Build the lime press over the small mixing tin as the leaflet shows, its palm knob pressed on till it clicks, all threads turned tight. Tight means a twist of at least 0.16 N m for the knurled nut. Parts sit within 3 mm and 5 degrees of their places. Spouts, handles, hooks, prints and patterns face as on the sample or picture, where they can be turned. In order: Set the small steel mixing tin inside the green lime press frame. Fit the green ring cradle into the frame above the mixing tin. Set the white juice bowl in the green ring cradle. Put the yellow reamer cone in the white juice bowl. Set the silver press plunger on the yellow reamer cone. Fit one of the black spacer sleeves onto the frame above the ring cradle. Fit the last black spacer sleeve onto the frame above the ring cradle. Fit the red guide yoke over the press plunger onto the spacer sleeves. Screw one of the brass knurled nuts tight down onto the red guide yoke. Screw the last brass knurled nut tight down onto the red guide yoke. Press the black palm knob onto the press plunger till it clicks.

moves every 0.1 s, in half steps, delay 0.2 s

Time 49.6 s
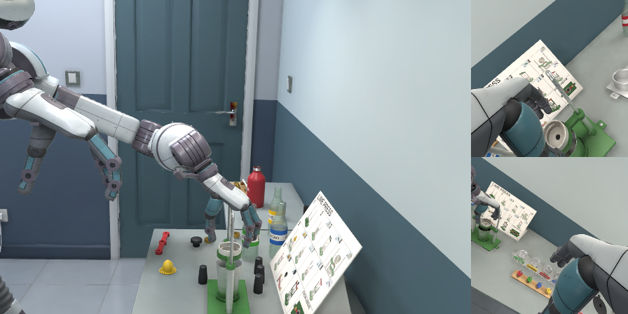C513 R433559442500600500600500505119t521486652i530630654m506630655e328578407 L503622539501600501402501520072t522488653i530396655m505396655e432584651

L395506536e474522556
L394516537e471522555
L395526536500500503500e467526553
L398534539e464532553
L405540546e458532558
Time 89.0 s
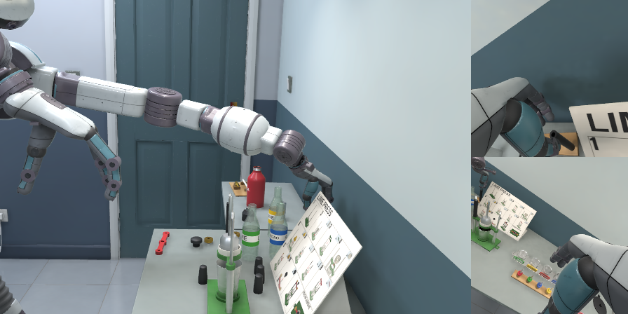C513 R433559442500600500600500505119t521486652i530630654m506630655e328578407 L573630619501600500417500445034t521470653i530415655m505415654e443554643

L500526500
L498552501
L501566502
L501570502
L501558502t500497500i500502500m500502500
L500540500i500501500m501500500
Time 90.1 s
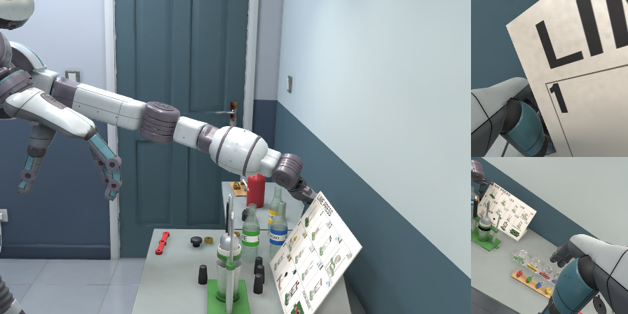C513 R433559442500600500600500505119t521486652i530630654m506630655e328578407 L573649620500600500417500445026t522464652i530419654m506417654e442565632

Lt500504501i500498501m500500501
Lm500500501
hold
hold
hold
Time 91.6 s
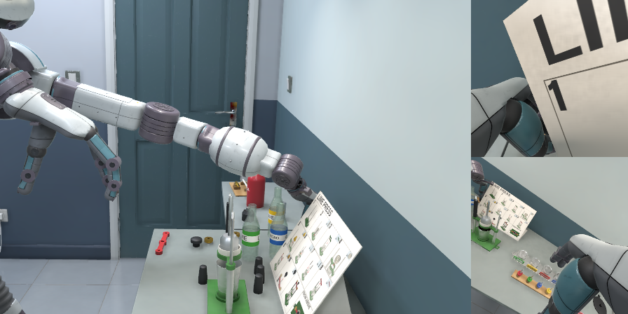C513 R433559442500600500600500505119t521486652i530630654m506630655e328578407 L573649620501600500417500445027t522465653i530419655m506418655e442566632

hold
hold
hold
hold
hold
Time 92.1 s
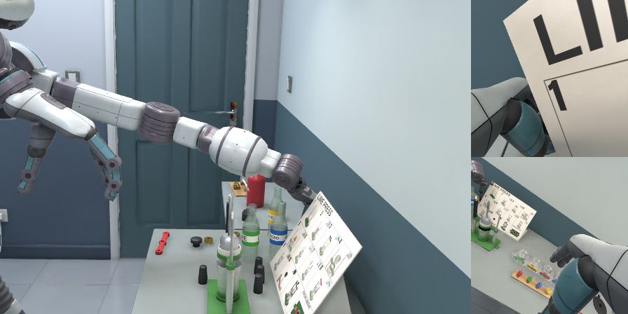C513 R433559442500600500600500505119t521486652i530630654m506630655e328578407 L573649620501600500417500445027t522465653i530419655m506418655e442566632

hold
hold
hold
Lt500498500i500502500m500502500
Lt500495500i500505500m500505500
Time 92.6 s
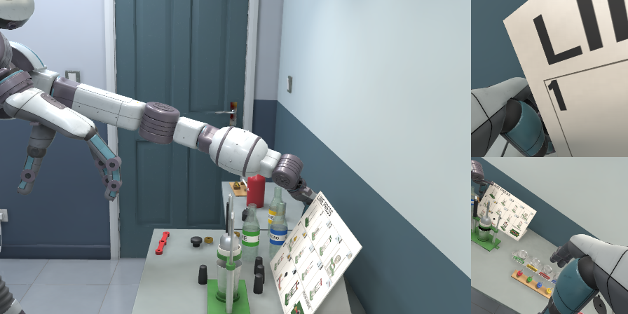C513 R433559442500600500600500505119t521486652i530630654m506630655e328578407 L573649620501600500417500445027t522465653i530419655m506418655e442566632

Lm500505500
Lt500495500i500505500m500505500
Lt500496500i500505500m500505500
Lt500496500i500505500m500505500
Lt499496500i500505500m500505500
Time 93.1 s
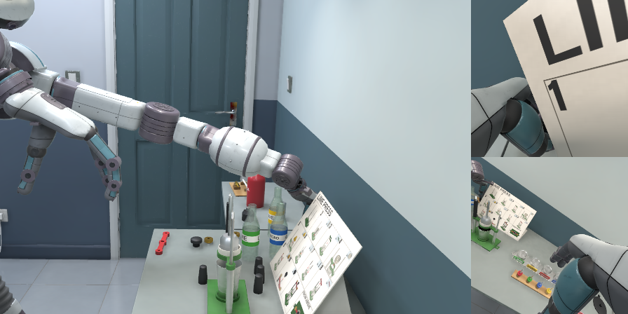C513 R433559442500600500600500505119t521486652i530630654m506630655e328578407 L573649620501600500417500445017t522460653i530424655m506424655e442566632

Lt499501500i500505500m500501500
Lt500497499i500502499m500502499
Lt501489497i500505498m500503498
Lt502483495i500507497m500505498
Lt501487496i500506498m500504498
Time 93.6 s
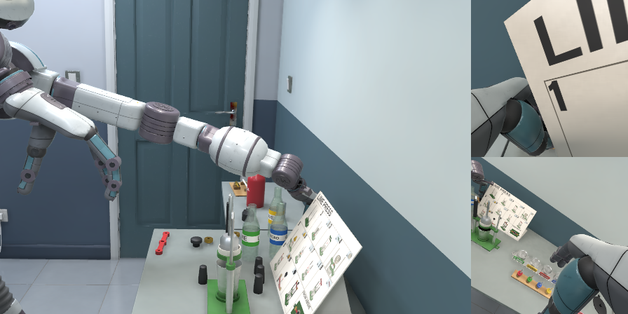C513 R433559442500600500600500505119t521486652i530630654m506630655e328578407 L573649620501600500417501445011t521459654i530429655m506428655e442566632

Li500507497m500505498
hold
hold
L500486500i499507498m501506498
L500468500
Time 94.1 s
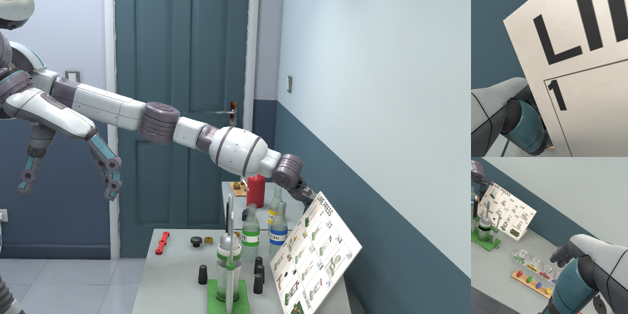C513 R433559442500600500600500505119t521486652i530630654m506630655e328578407 L573649620501600500417500445007t522456653i530430654m505428655e442566632

L501442502e506460543
L497426500e506450550
L486412491t501488496e503444562
L471406477t501486496i500508497m500506497e497442568
L456408463t501484495i500510497m500507497e494442571
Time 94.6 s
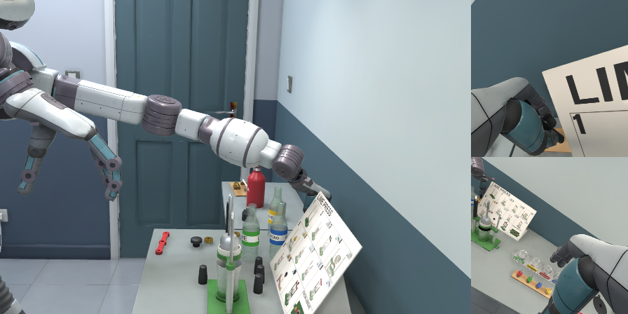C513 R433559442500600500600500505119t521486652i530630654m506630655e328578407 L573640620501600500417501445007t522456653i530430654m506428655e443559640

L443416452e493446562
L433426445t501484495e491454553
L432428443i499509496e492454543
L431432441e493458532
L430434440e495460523
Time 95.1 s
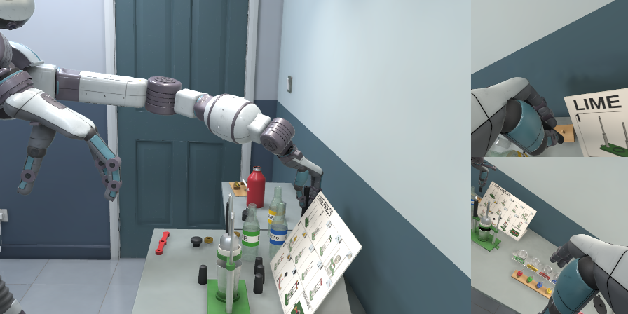C513 R433559442500600500600500505119t521486652i530630654m506630655e328578407 L562618610502600500417502445006t522456653i530430654m505428655e441545657

L430432437e496460515
L432434436e499462506
L434436432e503464493
L437436430e503466488
L439436426e505466479
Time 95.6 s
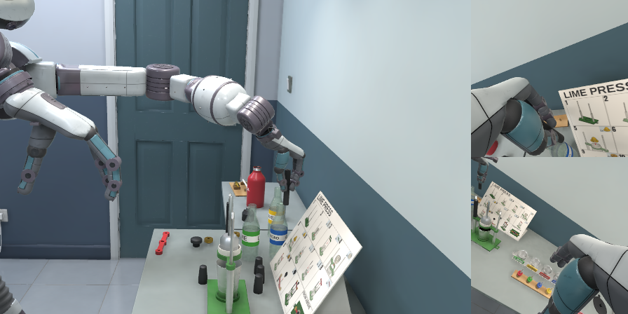C513 R433559442499600500600501505119t521486652i530630654m506630655e328578407 L544600595502600500417502445006t522456653i530430654m505428655e440535663

L442440423e506468474
L444438419e508466463
L448440417e510466456
L451438415e510466449
L453444413m501508496e511470443
